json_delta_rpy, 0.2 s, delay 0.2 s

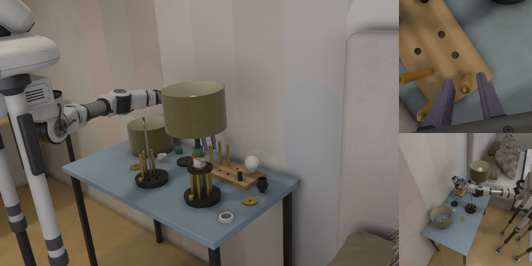R 895 -86 121, -14 -30 -94, -91 40 0, 30. Base. Camera -259 -1215 802, 65 67 -35, 69 -72 -8

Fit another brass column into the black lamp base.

{"arm": {"grip": 0.00}}
